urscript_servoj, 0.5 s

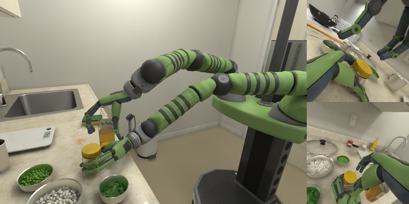R joints -15 80 36 32 -99 65 86, 909 30 123, 24 5 -97, 81 -55 18, 84, tips 15 -9 143, 23 90 144, 6 90 144. L joints -36 100 -60 47 101 -28 33, 971 5 22, 90 -29 -31, -34 -93 -12, 76, tips 15 9 143, 23 -81 144, 6 -83 144. Torso joints 535. Camera 1000 531 408, -44 -83 -34, -89 46 2
servoj([-0.2600, 1.4000, 0.6304, 0.5549, -1.7310, 1.1343, 1.4963]) # right
rq_move(74) # right
set_thumb([0.015, -0.009, 0.143]) # right
set_index([0.023, 0.090, 0.144]) # right
set_middle([0.006, 0.090, 0.144]) # right
servoj([-0.6341, 1.7487, -1.0448, 0.8227, 1.7697, -0.4901, 0.5710]) # left
rq_move(91) # left
set_thumb([0.015, 0.009, 0.143]) # left
set_index([0.023, -0.081, 0.144]) # left
set_middle([0.006, -0.083, 0.144]) # left
set_torso([0.535])

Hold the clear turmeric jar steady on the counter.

rq_move(75) # right
set_index([0.023, 0.091, 0.144]) # right
set_middle([0.006, 0.090, 0.143]) # right
servoj([-0.6838, 1.7497, -1.0782, 0.9113, 1.7335, -0.4657, 0.6639]) # left
rq_move(153) # left
set_thumb([0.016, -0.024, 0.150]) # left
set_index([0.021, -0.058, 0.139]) # left
set_middle([0.006, -0.069, 0.141]) # left
